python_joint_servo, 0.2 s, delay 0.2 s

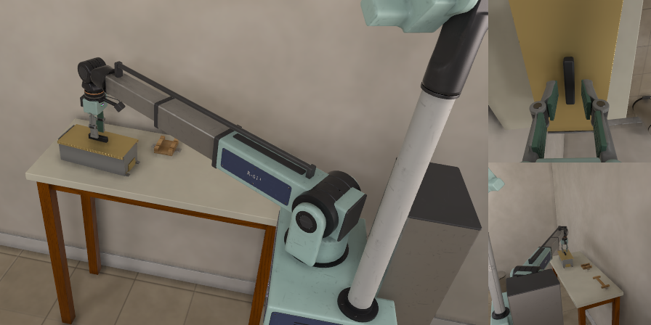R joints 31 91 211 208 0 -91 -24, 805 -450 127, 0 0 -100, 12 99 0, 31. Torso joints 715. Base. Camera 193 886 1050, 6 -81 -58, -98 -15 11
arm.servo_j([0.538, 1.582, 0.211, 0.208, 0.002, -1.582, -0.421])
arm.gripper.move(0.031)
torso.move(0.715)
base.move(0.000, 0.000, 0.000)

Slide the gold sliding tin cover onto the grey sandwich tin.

arm.servo_j([0.538, 1.666, 0.213, 0.210, 0.002, -1.667, -0.421])
